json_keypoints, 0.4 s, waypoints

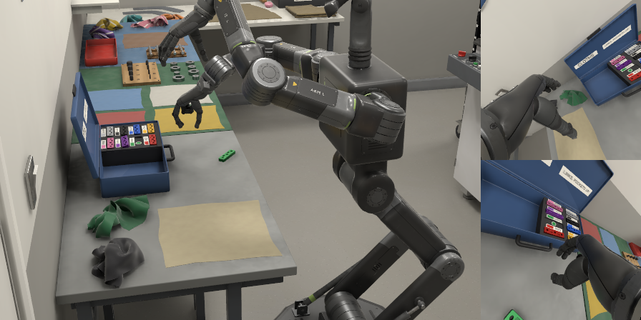R 466 -350 968, 0 0 -100, 92 -40 0, 40, tips 15 20 124, 24 74 125, 6 74 125, -10 40 66, -21 39 60. L 499 -74 1282, 0 0 -100, -100 0 0, 96, tips 15 12 123, 21 -106 124, 4 -106 125, -13 -107 122, -28 -104 102. Base. Camera 680 1652 1808, -17 -88 -44, -98 20 -1
{"right": {"points": [465.4, -350.8, 1088.3, 438.3, -338.7, 968.3, 493.0, -362.3, 968.3], "thumb": [14.8, 19.7, 124.4], "index": [23.6, 74.1, 125.1], "middle": [6.4, 74.4, 125.2], "ring": [-9.9, 40.2, 65.8], "little": [-21.3, 39.3, 59.6]}, "left": {"points": [499.3, -74.0, 1401.9, 441.3, -73.9, 1281.9, 557.3, -73.8, 1281.9], "thumb": [15.1, 12.0, 123.1], "index": [21.1, -105.7, 124.2], "middle": [4.0, -106.2, 125.3], "ring": [-12.5, -106.9, 121.5], "little": [-28.1, -104.4, 102.2]}, "base": [0.0, 0.0, 0.000]}

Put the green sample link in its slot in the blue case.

{"right": {"points": [347.5, -312.1, 1033.9, 323.5, -292.9, 914.1, 369.3, -331.2, 913.7], "thumb": [15.0, 19.5, 124.4], "index": [23.5, 74.1, 125.1], "middle": [6.3, 74.4, 125.1], "ring": [-10.0, 40.4, 65.1], "little": [-20.7, 39.6, 58.9]}, "left": {"points": [498.9, -74.1, 1402.0, 440.9, -74.0, 1282.0, 556.9, -73.8, 1282.0]}, "base": [0.1, -0.1, 0.000]}
